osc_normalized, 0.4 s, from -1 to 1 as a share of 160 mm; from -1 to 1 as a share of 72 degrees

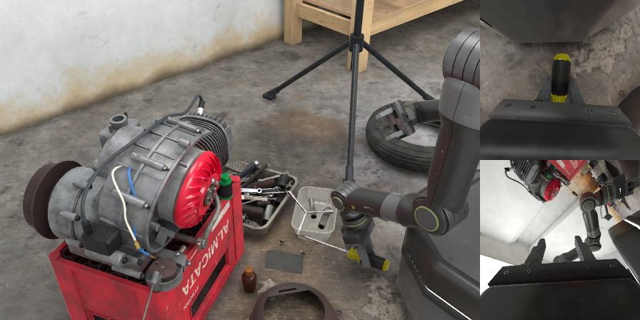R 456 -37 315, -21 95 23, -67 3 -74, 58. L 285 188 55, -35 -15 -93, -40 92 0, 30. Camera -333 1043 1117, 67 -47 -58, -60 -80 -4

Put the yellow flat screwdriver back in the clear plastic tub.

[0.000, 0.000, 0.000, 0.000, 0.000, 0.000, -0.06, 0.000, -0.002, -0.191, 0.000, 0.000, 0.000, 0.99]
